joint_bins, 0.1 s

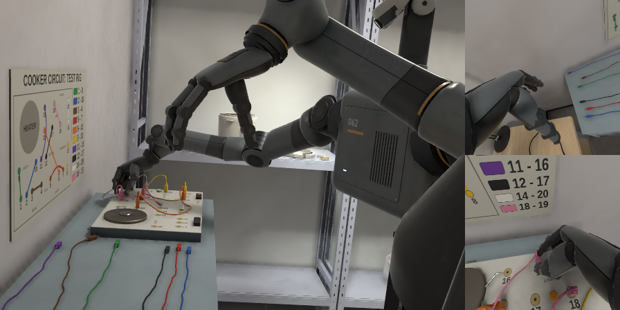R joints 17 58 20 48 71 -61 12, 533 -709 59, 32 50 -80, 71 -69 -14, 6, tips 17 30 124, 25 62 125, 6 44 75, -13 41 67. L joints 63 71 -31 124 71 -97 60, 547 184 372, 0 0 -100, -100 0 0, 96, tips 17 13 122, 29 -106 123, 6 -107 125, -18 -107 121. Torso joints 690. Base. Camera 769 811 468, -37 -91 -17, -93 36 8

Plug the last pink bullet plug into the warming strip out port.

128 128 128 128 128 128 128 0 128 131 128 128 126 128 128 128 128 128 128 128 128 128 128 128 128 128 128 255 128 128 128 128 128 128 128 128 128 128 128 128 128 128 128 128
